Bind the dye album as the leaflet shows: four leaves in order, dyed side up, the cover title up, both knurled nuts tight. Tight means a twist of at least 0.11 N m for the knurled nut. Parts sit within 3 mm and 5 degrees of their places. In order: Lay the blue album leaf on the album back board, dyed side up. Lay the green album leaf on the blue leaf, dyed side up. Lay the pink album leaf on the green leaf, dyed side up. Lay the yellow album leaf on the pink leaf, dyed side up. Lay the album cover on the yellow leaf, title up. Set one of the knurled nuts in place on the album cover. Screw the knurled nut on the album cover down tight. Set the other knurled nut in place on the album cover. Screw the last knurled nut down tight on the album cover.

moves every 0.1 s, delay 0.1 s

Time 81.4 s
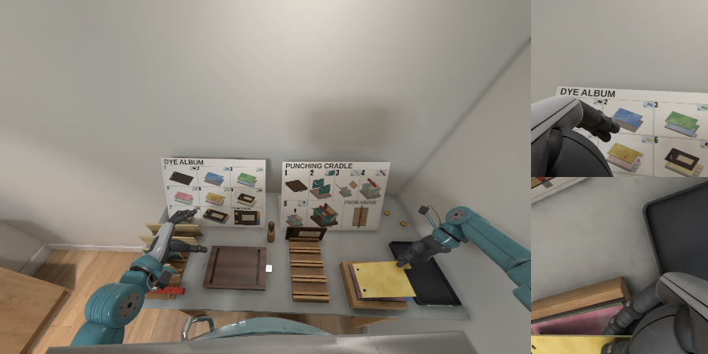C546 R610657299414527456526596507000t515541624i523554625m507553626e617587261 L450626312558563551542530415096t515512623i521394624m504394625e426610195

R499507500
R499507500
R499506500
R499504500
hold
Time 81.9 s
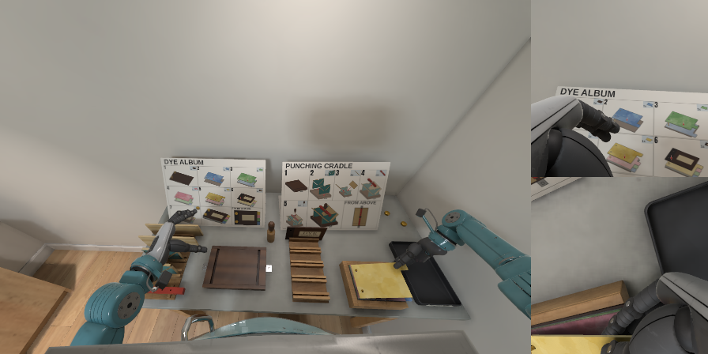C546 R609660299415527455526596507000t515541624i523554625m507553626e615588263 L450626312558563551542530415096t515512623i521394624m504394625e426610195

hold
hold
R500501500499500497500t500509497i500496498m499495498
R499501500498500494500t501500500i500499500m500499500
R499502500498500492500t500499500i500501500m500501500
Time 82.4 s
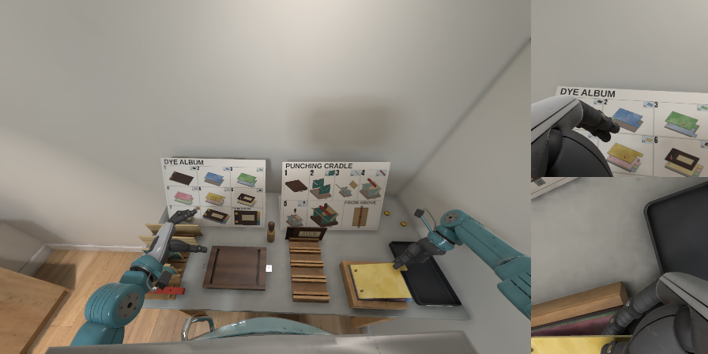C546 R609661299415529455529595506000t515541624i523554625m507553626e615588262 L450626312558563551542530415096t515512623i521394624m504394625e426610195

R498502500498500491500t500499500i500502500m500502500
R498502500497500490500t500499500i500503500m500502500
R499502500496500489500t500498499i500503500m500502499
R499502500496500488500t500491499i500508500m500511499
R500501500497500489500t500492500i500506500m499509499
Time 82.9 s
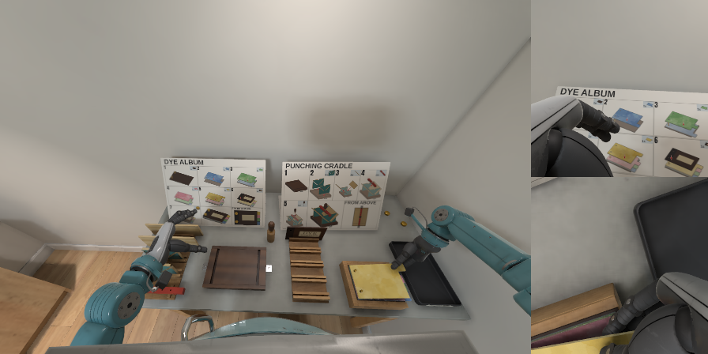C546 R609663299423543453548588501007t516537624i523559625m508558626e618587259 L450626312558563551542530415096t515512623i521394624m504394625e426610195

R505501500498500493500m499506499
R511500500498500496500m499500500
R516500499
R518500499
R519500499
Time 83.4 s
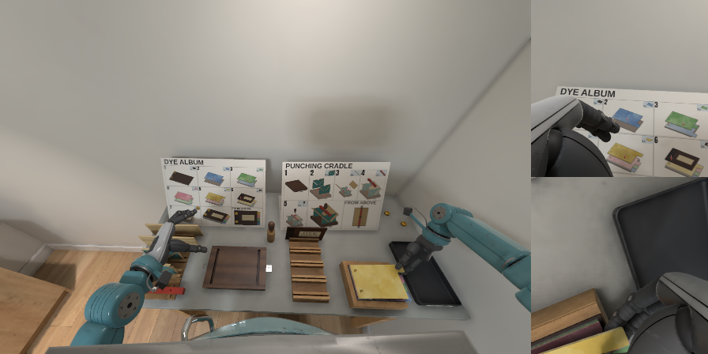C546 R615663299426547452555584498018t516530624i523563625m506564625e618586260 L450626312558563551542530415096t515512623i521394624m504394625e426610195

R517498499501499500500
R509487502506498501500
R500476508512497503500
R491478521518495505500
R485486536522493506500
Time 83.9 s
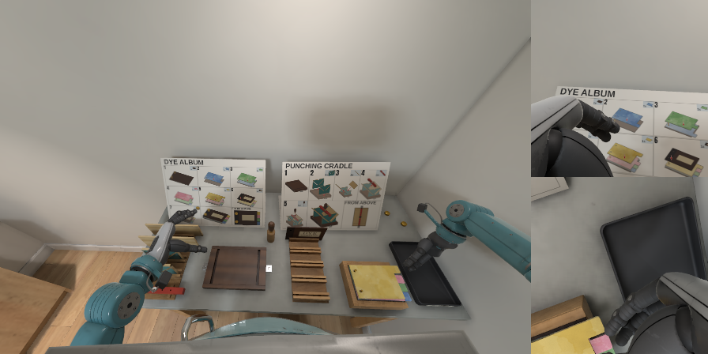C546 R618656303427552456551585515018t516530624i523563625m506563625e623581256 L450626312558563551542531415096t515512623i521394624m504394625e426610195

R482491545525492507500
R480493545526493508500
R478494538526493508500
R475495531527493507500e499506493
R469496523528492507500
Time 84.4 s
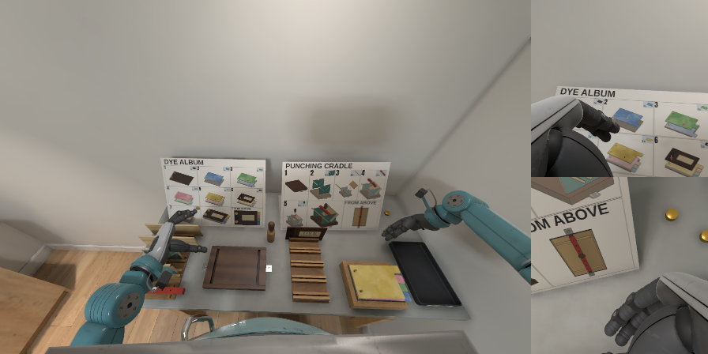C546 R608653323425559470536575555018t516530624i523563625m506563625e621584257 L450626312558563551542530415096t515512623i521394624m504394625e426610195

R464496516528492508500
R460497509528492508500
R458498503529492508500
R457498500528492508500
R458498499527493508500
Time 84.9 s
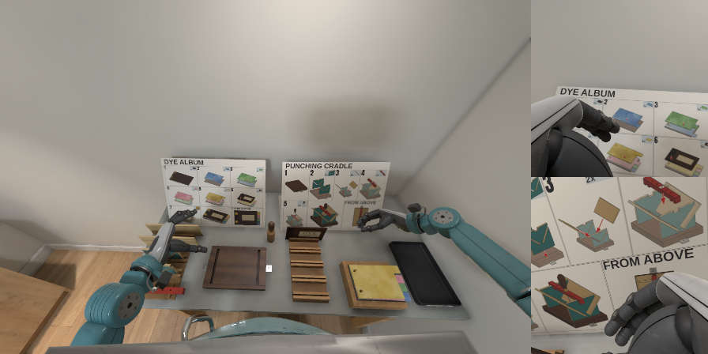C546 R587651330420559488516540590018t516530624i523563625m506563625e619591246 L450626312558563551542530415096t515512623i521394624m504394625e426610195

R459501500526493508500
R461505500523493507500
R466511500517495505500
R472515500511497503500
R483511500505498502500
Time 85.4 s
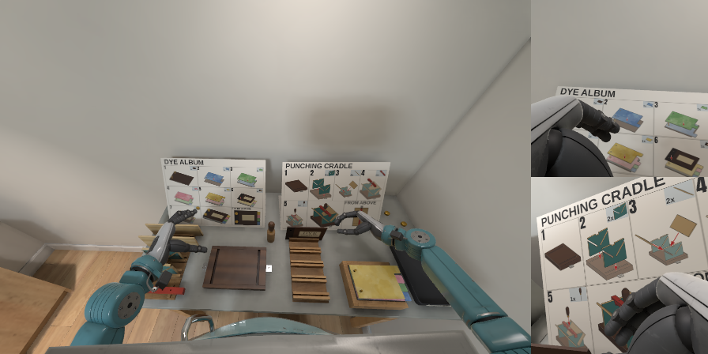C546 R567653330414551501503503600018t516530624i523563625m506563625e606605238 L450626312558563551542530415096t515512623i521394624m504394625e427610195

hold
R500500500500500500500
hold
R499501500t500503500i500498500m500497500
R493504500t500506500i500496500m500495500
R487507501i500496500m500495500
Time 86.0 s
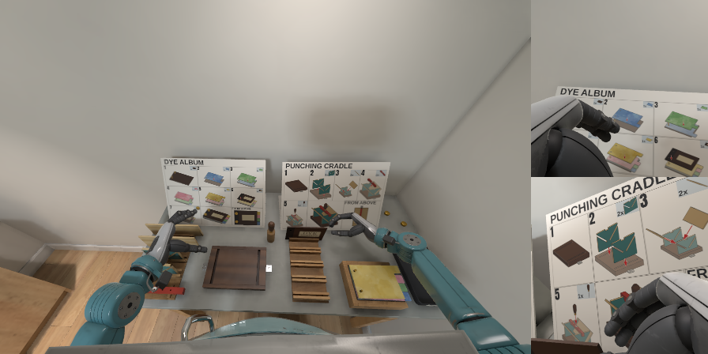C546 R564655331413550502502500600016t516531624i523562625m506562625e601608239 L450626312558563551542530415096t515512623i521394624m504394625e426610195

R484509502t500505500i500495500m500495500
R484508502t499505500i500495500m500495500
R490505501t499505500i500495500m500495500
Rt500505500i500495500m500494500
Rt500500499i500495500m500499500
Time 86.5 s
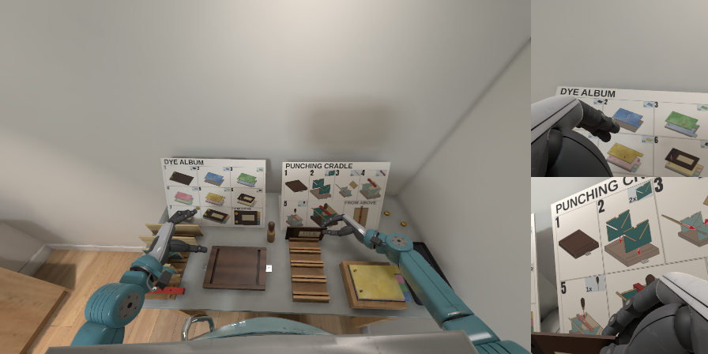C546 R557659331413550502502500600002t515538625i524555626m507555626e597610240 L450626312558563551542530415096t515512623i521394624m504394625e427610195

Rt500506498i500498499m500497498
R500501500500501500500t501514495i499496497m499495496
R500499500t502521492i498494496m499492495
R500492500i498493497
R501484499i498492497m499491496
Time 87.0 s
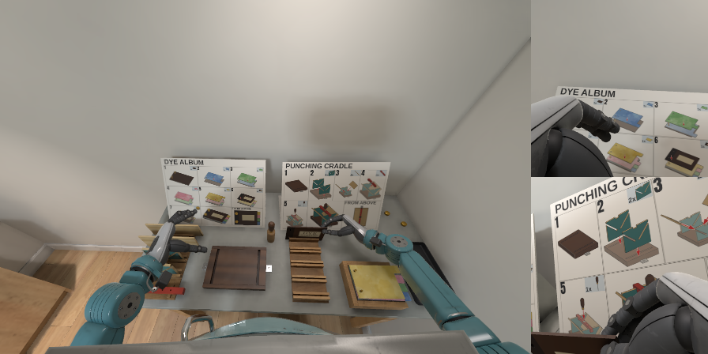C546 R557658331414550503503500600000t515540624i524554625m506554625e598610239 L450626312558563551542530415096t515512623i521394624m504394625e426610195

R504475496498500500500
R509469492495501499500
R518466483488502499500e542469486
R526466474482503499500
R528472473480503499500
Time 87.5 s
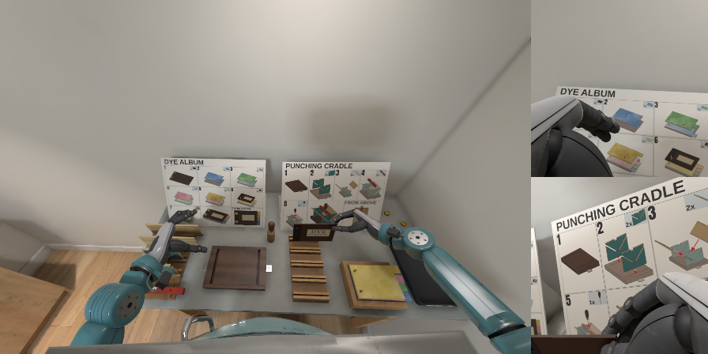C546 R563644326415552498505512599000t515540624i524554625m506554625e610602234 L450626312558563551542530415096t515512623i521394624m504394625e426610195

R526480477480503499500
R527488480478503498500
R529495481475504498500
R532503482471505498500
R534510483469505497500
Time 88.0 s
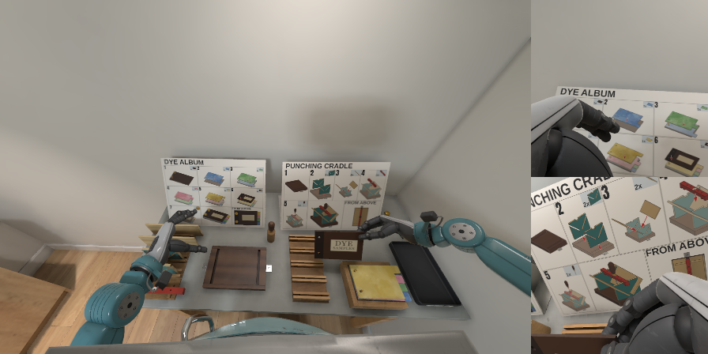C546 R580637312416550480515556582000t515540624i524554625m506554625e629577233 L450626312558563551542530415096t515512623i521394624m504394625e426610195

R533513486470504497500
R530515487471504497500
R529516488472504497500
R529517488472504497500
R530518488472504497500
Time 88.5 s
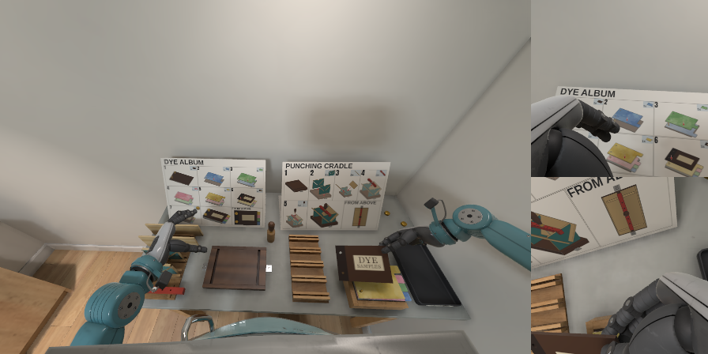C546 R597644304416539463524589540000t515540624i524554625m506554625e628578244 L450626312558563551542530415096t515512623i521394624m504394625e427610195

R531519488472504496500
R527518492476503497500
R521516496482502498500
R511510498490501499500
hold
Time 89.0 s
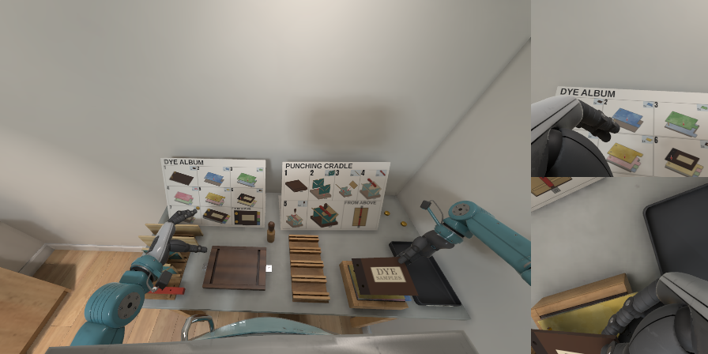C546 R609652300414527456529596503000t515540624i524554625m506554625e620584259 L450626312558563551542530415096t515512623i521394624m504394625e427610195

hold
hold
R500505501501498501500
R500510502502496503500
R499511502501496504500
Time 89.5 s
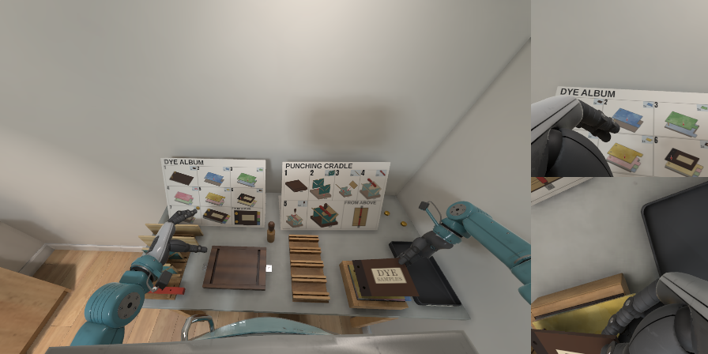C546 R609654300415526454527596505000t515540624i524554625m506554625e618585262 L450626312558563551542530415096t515512623i521394624m504394625e426610195

R499509502501497504500
R499508501501498502500
R499508500
R499507500
R499506500
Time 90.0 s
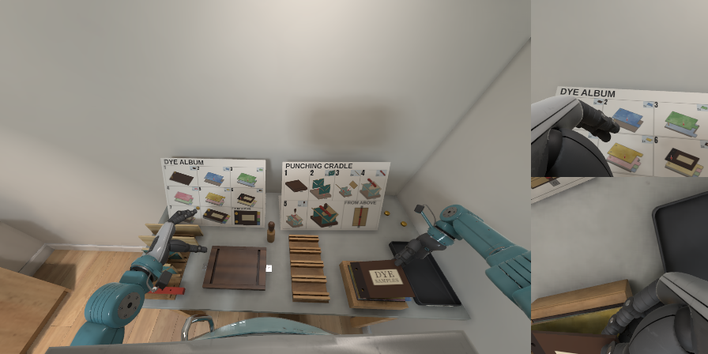C546 R609658301416523451523597506000t515540624i524554625m506554625e613587268 L450626312558563551542530415096t515512623i521394624m504394625e426610195

R499504500
Rt501517493i498491496
R500500500
hold
hold
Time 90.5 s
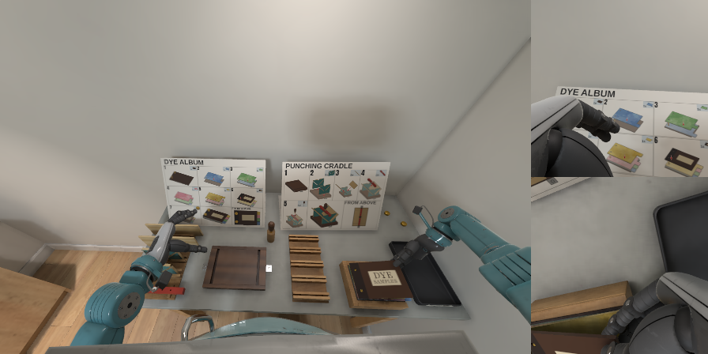C546 R609659301416524451523597506000t515540624i524554625m506554625e612587269 L450626312558563551542530415096t515512623i521394624m504394625e426610195

hold
R500500500499500497500t501509497i499496499m500496498
R499501500499501494500t501500500i500499500m500499500
R498501500499501492500t500499500i500501500m500501500
R498501500498501490500t500499500i500502500m500501500
R498502500498501489500t500499500i500503500m500502500
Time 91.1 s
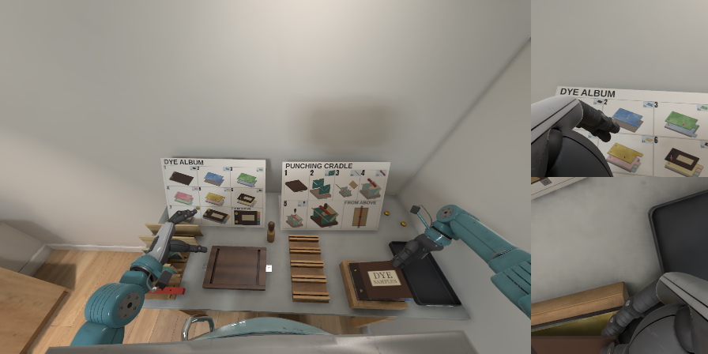C546 R609660301418529451531595505001t515538625i524554625m506555626e615587265 L450626312558563551542530415096t515512623i521394624m504394625e426610195

R498503499498501488500t500498500i500503500m500503500
R499503499498502488500t500492499i500507500m500508499
R500503500498502488500t501493500m500508499
R504502500498501491500m500505499
R509501500498500495500m500501500
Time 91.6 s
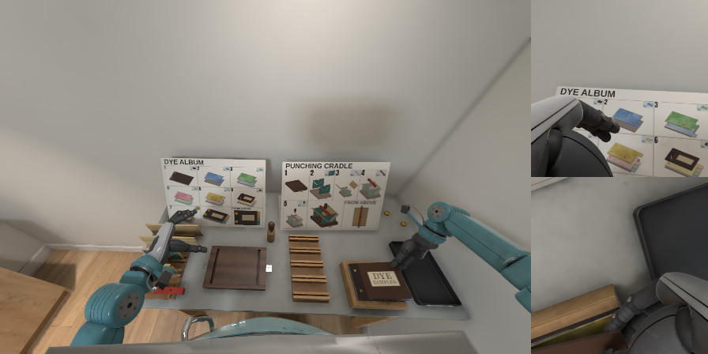C546 R608662300425545452551586501015t515532624i524561625m506563625e618586259 L450626312558563551542530415096t515512623i521394624m504394625e426610195

R515500499499500498500
R517498499500500499500
R512489501502499498500
R505481505504497496500
R504483515508494490500
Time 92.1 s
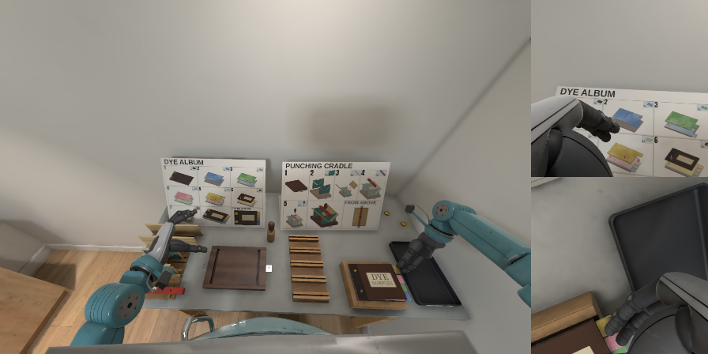C546 R615659301428550452556583501018t515530624i524563625m506564625e621583258 L450626312558563551542530415096t515512623i521394624m504394625e426610195

R507490527512491484500
R509494537516489481500
R511495543519487479500
R513495549522486478500
R514496553524485478500
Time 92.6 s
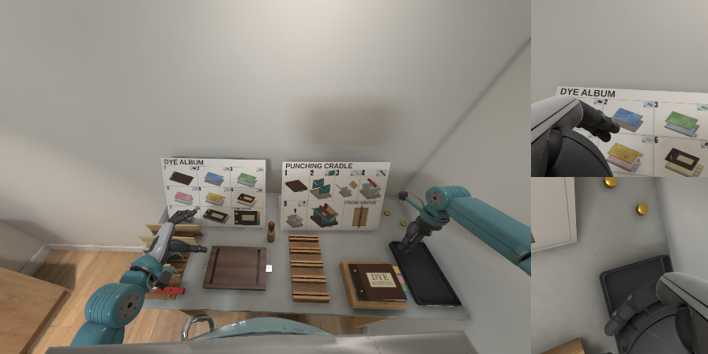C546 R620656316454577457574561529018t515530625i524563625m506564625e622580259 L450626312558563551542530415096t515512623i521394624m504394625e426610195

R514499550524485480500e497501506
R513502546523487482500
R512505540523488484500
R510507534522489486500
R506506520514493492500
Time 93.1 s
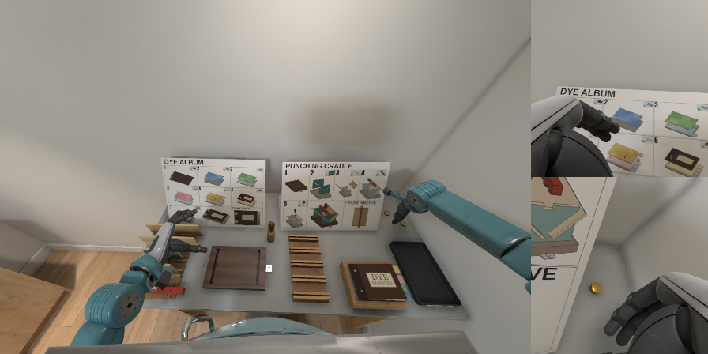C546 R628656342493599488575513564018t515530625i524563625m506564625e620581262 L450626312558563551542530415096t515512623i521394624m504394625e427610195

R501504506505497497500
hold
hold
R501500500
hold
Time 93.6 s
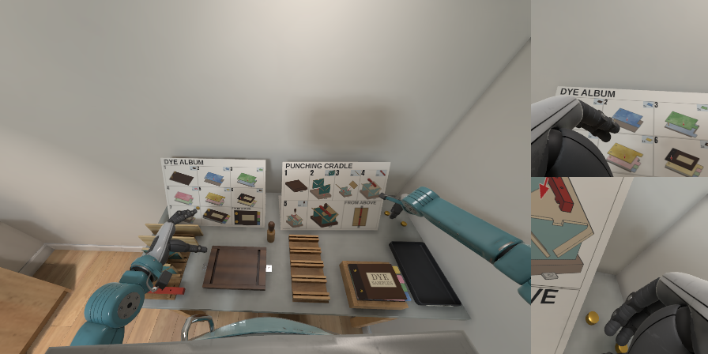C546 R630658348501600500571499570018t515530625i524563625m506564625e619583262 L450626312558563551542530415096t515512623i521394624m504394625e427610195

hold
Re494511496
Re489520493
R500501499e486522492
Re485521494
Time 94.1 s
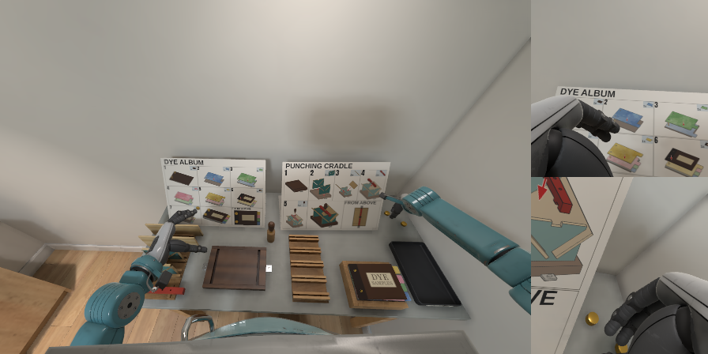C546 R630657348500600500571500570018t515530625i524563625m506564625e617587260 L450626312558563551542530415096t515512623i521394624m504394625e426610195

Re483521495
Re481521496
Re479521498
Re477520499
Re475518501
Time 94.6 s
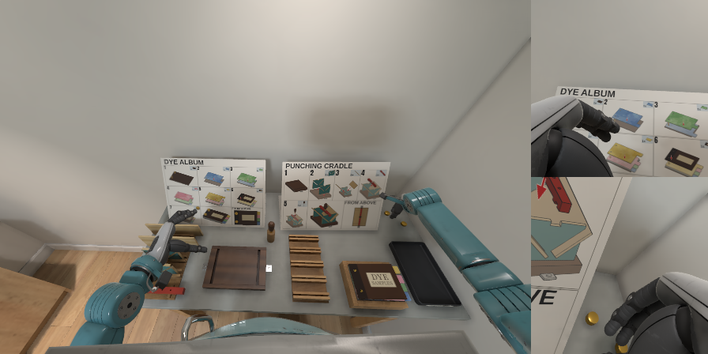C546 R630657348500600500571500570018t515530625i524563625m506564625e607598258 L450626312558563551542530415096t515512623i521394624m504394625e426610195

Re474516503
Re472515505
Re471514507
Re472511509
R500500500
